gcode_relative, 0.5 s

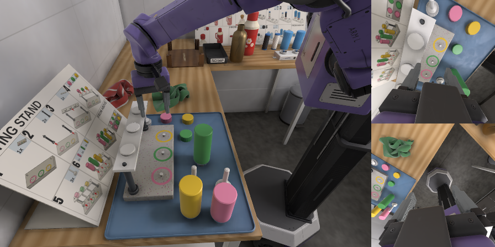R 394 -117 380, 0 0 -100, -41 -91 0, 94. L 555 333 185, 1 0 -100, -83 -55 -1, 61. Camera 317 741 529, 25 -71 -66, -95 -32 -1

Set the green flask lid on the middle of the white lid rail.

T2 G91 G1 X-47.5 Y-61.0 Z-57.0 A-0.2 B0.3 C19.6 S61.3
